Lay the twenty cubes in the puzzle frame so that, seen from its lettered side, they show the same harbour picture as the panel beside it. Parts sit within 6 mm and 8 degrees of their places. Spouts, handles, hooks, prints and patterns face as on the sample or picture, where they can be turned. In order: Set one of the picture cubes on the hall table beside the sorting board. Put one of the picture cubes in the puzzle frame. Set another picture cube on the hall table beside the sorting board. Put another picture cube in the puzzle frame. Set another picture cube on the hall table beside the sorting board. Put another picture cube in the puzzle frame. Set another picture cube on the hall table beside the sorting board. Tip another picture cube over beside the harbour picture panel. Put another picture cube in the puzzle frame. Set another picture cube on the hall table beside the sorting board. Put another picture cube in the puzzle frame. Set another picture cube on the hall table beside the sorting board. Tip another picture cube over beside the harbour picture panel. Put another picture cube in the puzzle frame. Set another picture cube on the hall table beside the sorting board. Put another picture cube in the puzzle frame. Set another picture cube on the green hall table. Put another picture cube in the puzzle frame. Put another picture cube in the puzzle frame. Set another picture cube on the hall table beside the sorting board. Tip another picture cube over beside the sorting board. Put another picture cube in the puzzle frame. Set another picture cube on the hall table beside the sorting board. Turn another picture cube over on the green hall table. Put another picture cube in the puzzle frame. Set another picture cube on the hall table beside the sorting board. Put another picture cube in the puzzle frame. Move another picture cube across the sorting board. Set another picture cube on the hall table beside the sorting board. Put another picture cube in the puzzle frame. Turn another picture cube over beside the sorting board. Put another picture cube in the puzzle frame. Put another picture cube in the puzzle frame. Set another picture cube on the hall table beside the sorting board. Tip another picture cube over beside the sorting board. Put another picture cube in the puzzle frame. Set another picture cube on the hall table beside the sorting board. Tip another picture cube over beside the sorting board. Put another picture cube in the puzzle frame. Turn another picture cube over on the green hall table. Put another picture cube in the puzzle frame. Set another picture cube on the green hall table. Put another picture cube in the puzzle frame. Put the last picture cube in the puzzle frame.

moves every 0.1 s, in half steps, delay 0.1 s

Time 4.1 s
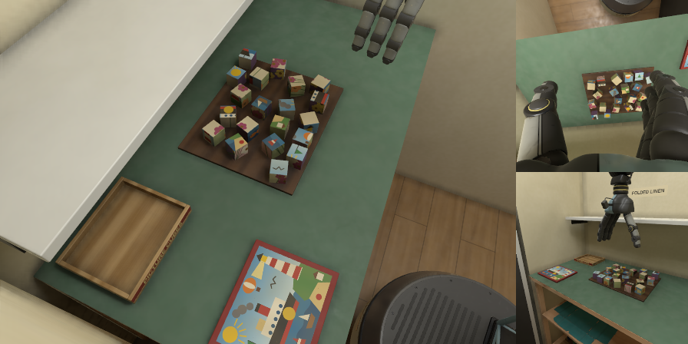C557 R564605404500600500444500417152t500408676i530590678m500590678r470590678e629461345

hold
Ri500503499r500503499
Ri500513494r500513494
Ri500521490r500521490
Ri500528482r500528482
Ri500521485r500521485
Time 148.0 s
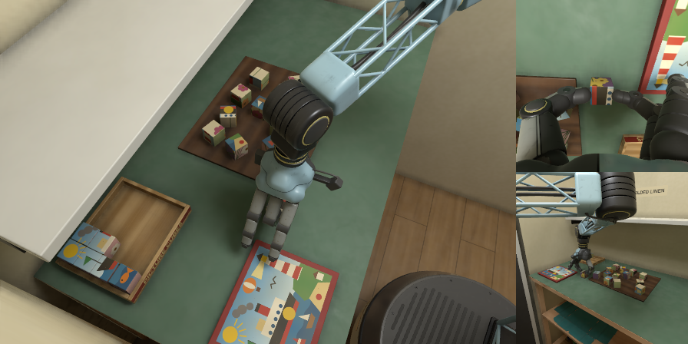C557 R513674341498600496460496409032t500470658i530614666m500526660r470610667e605567405

R500470500500506500500t500497500i500502499m500503500r500503498
R500468500497528495500t500494500i500506495m500506500r500508495e502482500
R498478500494552490500t500499500i500508494m500501500r500510493e498496500
R496492501491570488500t500501500i500505496r500509493e498510500
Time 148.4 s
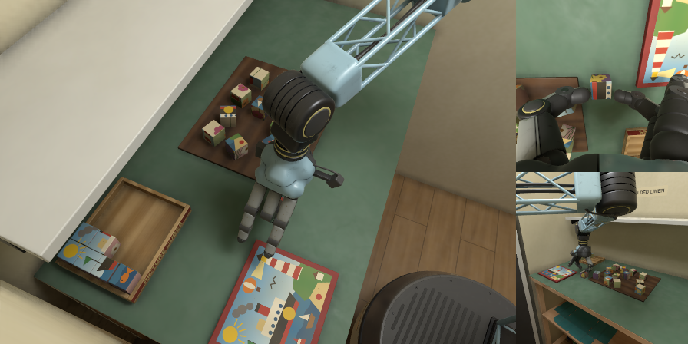C557 R513670341498600496453495412038t500468657i530616664m500529660r470613666e606564405

R496498501489576487500i500505496r500507494e500518500
R496500501487578487500i500504496m500499500r500505496
R495500503482578488500i500503497e522526509
R497502503478578491500i500503497
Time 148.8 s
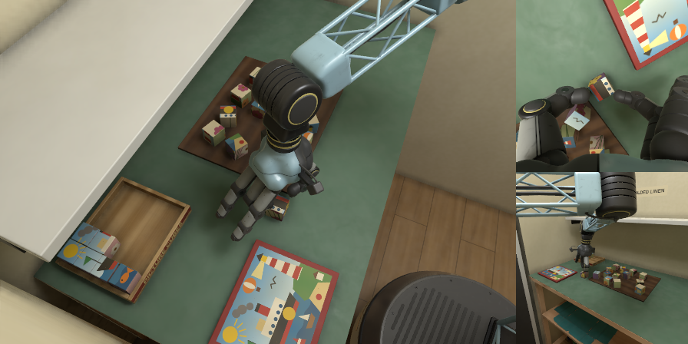C557 R512669341504599486412497452037t500469657i530621660m500529660r470624658e606566405

R501502506471576493500i500505496e556546517
R501500506464572496500
R501502506457566500500e592576521
R503506505452560505500i500501499
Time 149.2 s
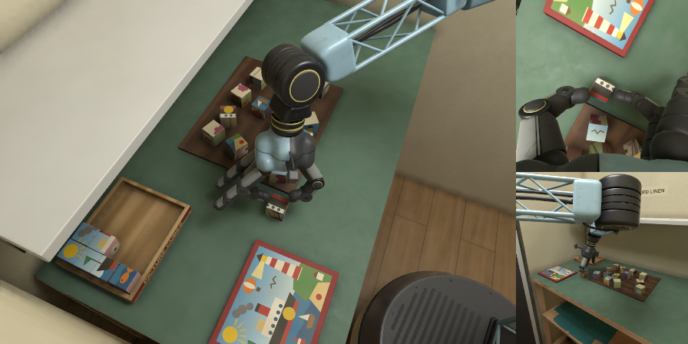C557 R511669342496594466400497503037t500469658i530624657m500529660r470624657e616574408

R503504505451552509500e615610508
R503498505460540511500
R501502502473526510500
R500502500486514507500
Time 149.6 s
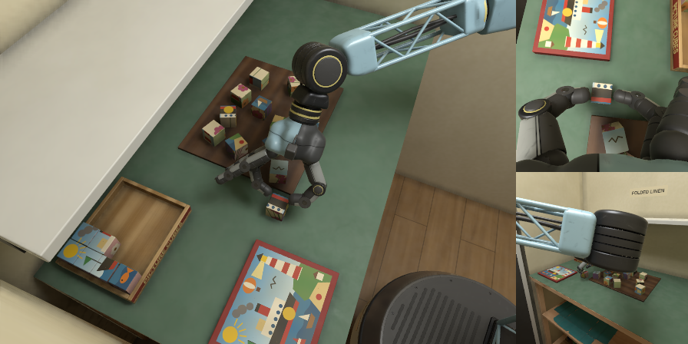C557 R511669342476580444407498537037t500469658i530625657m500529660r470624657e636592410

hold
hold
hold
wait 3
R499510498
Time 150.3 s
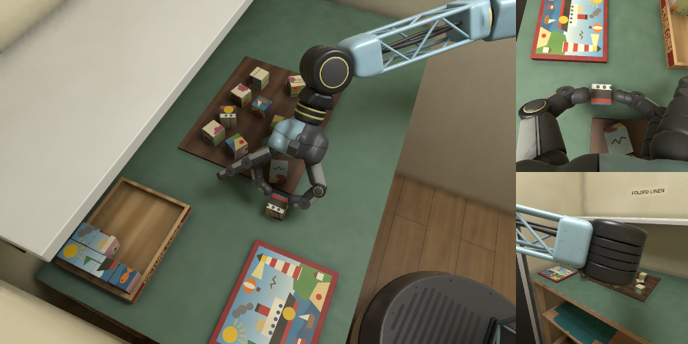C557 R511669342472577442409498541037t500469658i530625657m500529660r470624657e641596410

R497520497
R499524498e497520495
R500520500t500502500m500498500
R500514500t500505500m500495500
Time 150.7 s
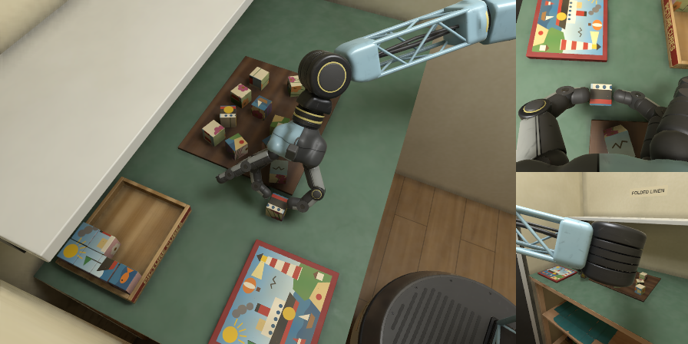C557 R511672342473577442409498540037t500469658i530625657m500529660r470624657e640598410

R500508500t500502500i500497502m500497499r500498502
Ri500499500m500499500r500500499
R500502500i500499500m500498500r500499500
Ri500496503m500497499r500497503
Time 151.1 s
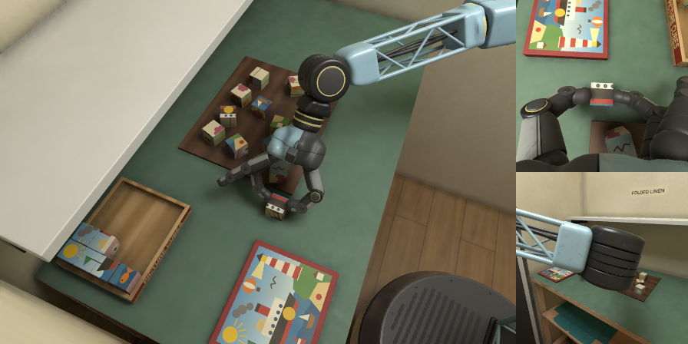C557 R511674342472577442409498541032t500471658i530623658m500527660r470623658e641599409

R500500500i500497503r500495504
R500498500i500497503r500494505
R500496500t500501500i500496504
R500494500i500494505
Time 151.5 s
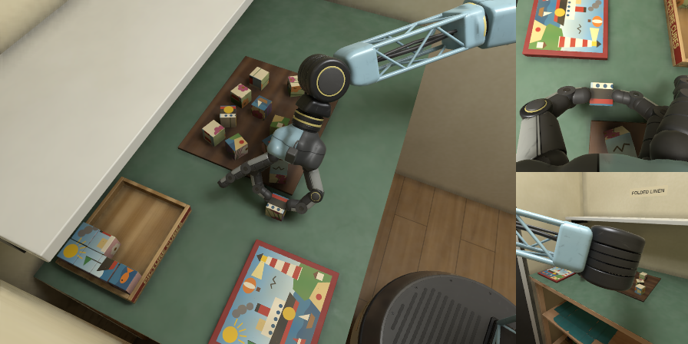C557 R511674342473577442409498540032t500471658i530620660m500526660r470617663e640599409

R500492498t500502499i500493505r500503497
R500480498i500494504
R498466500i500495503
R490442498500506500500e499470506
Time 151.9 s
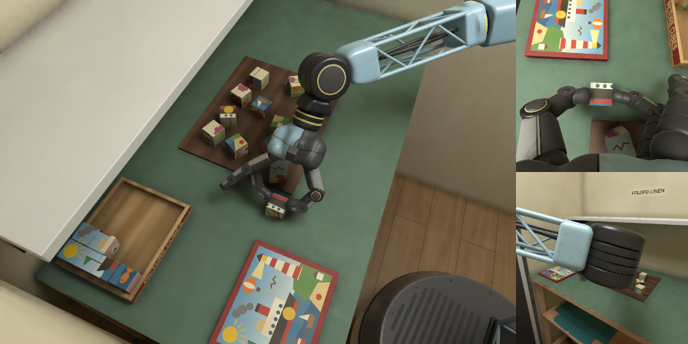C557 R511672341473577442409498540032t500471658i530613666m500526660r470611668e640598410

R478428491498514500500e494462507
R453442483498528500500e480462506
R430472474500540500500e460462503
R419494469500546500500
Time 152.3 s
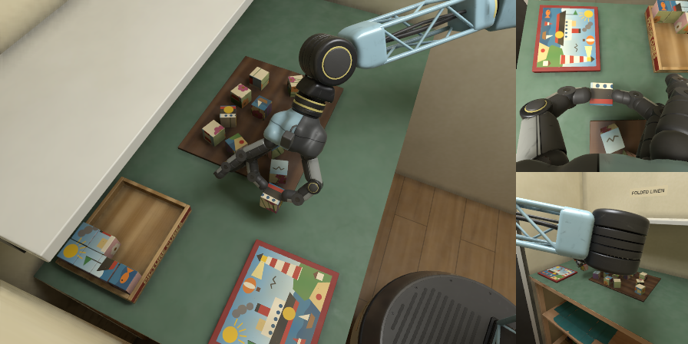C557 R506660340467577445413498549032t500471658i530611667m500526660r470611668e639590411

R423498470500546502500
R428498473500544502500e444468495
R430500474500542502500e449518488
R429500471500542502500e451562480
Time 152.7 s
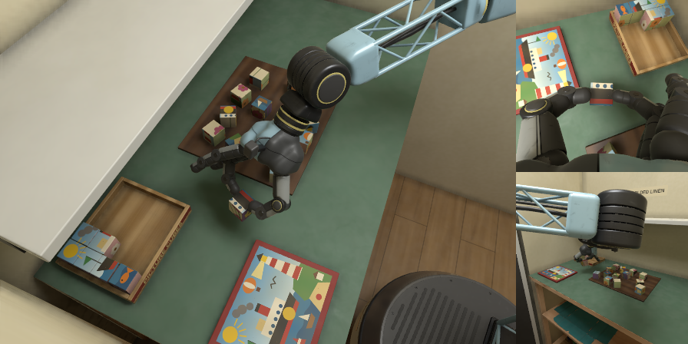C557 R491660335453577458432499573032t500471658i530611667m500526660r470611668e627582410

R426500473500544502500e446564477
R424500472501546502500e434548474
R418500471501548502500e419546467
R412500465501552502500e406554456
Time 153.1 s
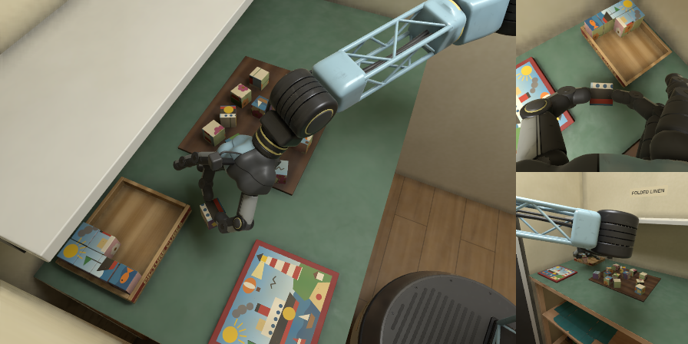C557 R476660330442577473456499590032t500471658i530611667m500526660r470611668e616592406

R406500464501556502500e390556442
R404500463502556500500e382550432
R404502463502556500500
R407502466501556502500e381548411
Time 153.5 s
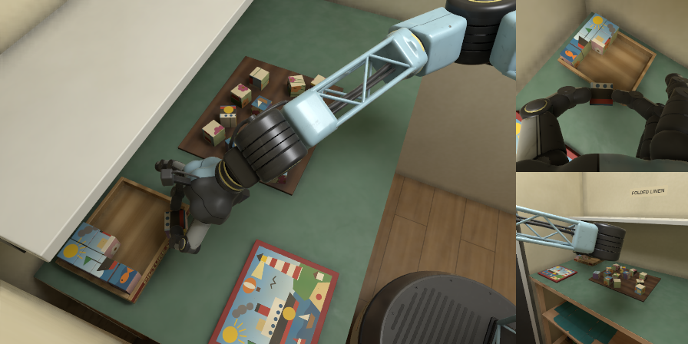C557 R458659323436577495491499600032t500471658i530611667m500526660r470611668e595602396

R410502465501554502500e386542406
R417502468502550500500e393526405
R430500474502542500500
R447502480501532502500
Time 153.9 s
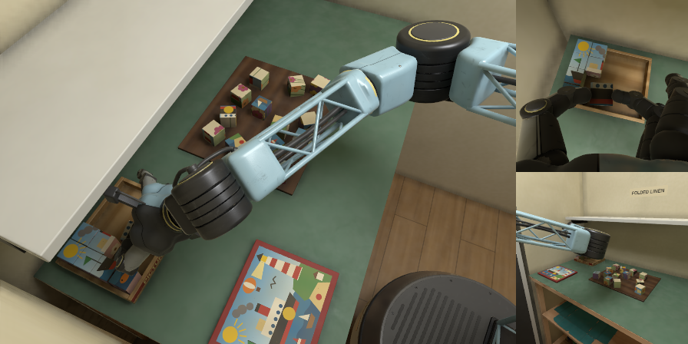C557 R440660317439577518526499596032t500471658i530611667m500526660r470611668e572608378

R472502489501518502500
hold
hold
hold
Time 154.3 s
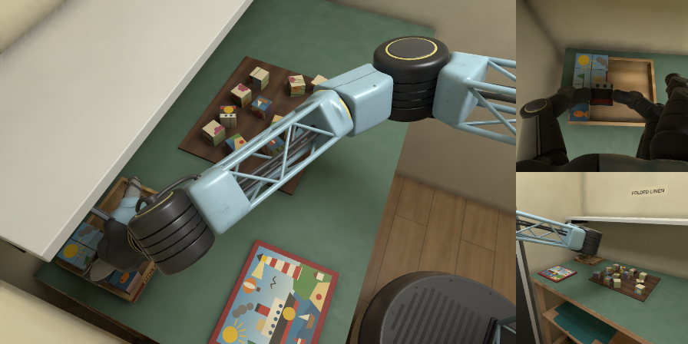C557 R433660315442577527540498592032t500471658i530611667m500526660r470611668e563608369

hold
hold
hold
R500514500
R498530500
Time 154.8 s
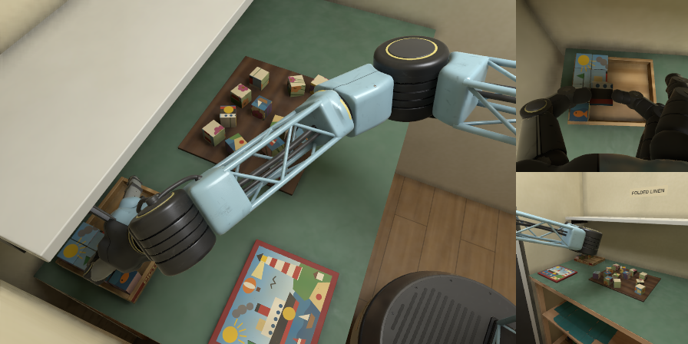C557 R433660315442577527540498592032t500471658i530611667m500526660r470611668e563608369

R496542499
R497542497e497508493
R497538497e495500495
R494530499e496504493
